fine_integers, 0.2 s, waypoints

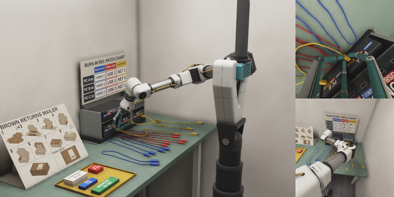R 727 -162 57, 39 -1 -92, 90 20 38, 14, tips 0 -8 198, 17 9 202, -13 6 201. Base. Camera -510 1583 781, 50 -83 -25, -86 -51 0
72747,-16186,5747,17738,21655,3523,1450,0,-796,19820,1665,898,20197,-1291,561,20143,0,0,0

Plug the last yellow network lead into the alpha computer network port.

72553,-16121,6597,17713,21631,3582,24,0,-96,19620,1638,870,20188,-1285,497,20141,-4,-8,0
